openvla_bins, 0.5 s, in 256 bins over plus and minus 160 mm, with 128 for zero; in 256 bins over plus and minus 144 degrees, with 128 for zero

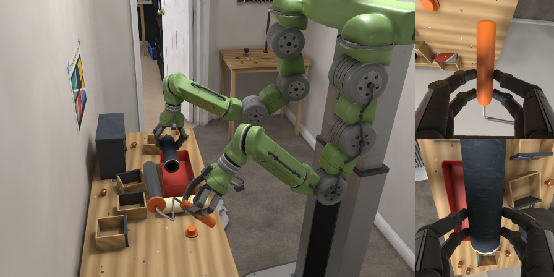R -151 23 1547, -14 86 50, -97 -3 -23, 48, tips 18 -32 146, 18 33 146, -18 32 146, -18 -32 146. L -44 193 1110, -61 75 24, 23 46 -86, 21, tips 18 19 146, 18 -18 146, -18 -18 146, -18 19 146. Base. Camera 938, 1 -88 -48

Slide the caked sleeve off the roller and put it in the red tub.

139 135 192 130 131 124 68 128 128 128 128 128 128 128 128 128 128 128 128 128 128 128 128 128 128 13 128 128 128 128 128 128 128 128 128 128 128 128 128 128 128
